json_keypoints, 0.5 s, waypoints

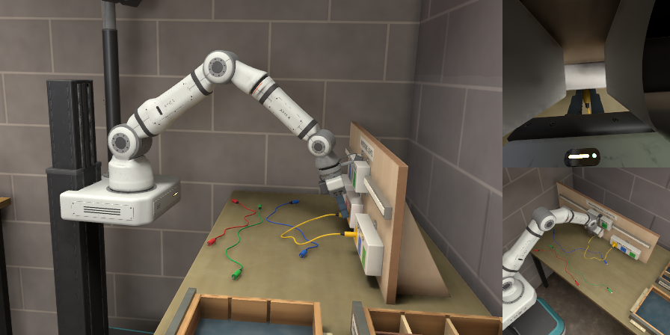R 763 -43 68, 35 6 -93, 10 -99 -2, 13. Base. Camera 729 -1375 476, -18 96 -21, 98 19 2
{"arm": {"points": [720.8, -49.9, 179.8, 761.3, -26.2, 68.1, 764.8, -59.3, 67.3]}, "base": [0.0, 0.0, 0.000]}

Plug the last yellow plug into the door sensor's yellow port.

{"arm": {"points": [724.3, -48.5, 177.3, 763.7, -19.1, 65.4, 768.5, -65.2, 64.6]}, "base": [0.4, 0.0, 0.000]}
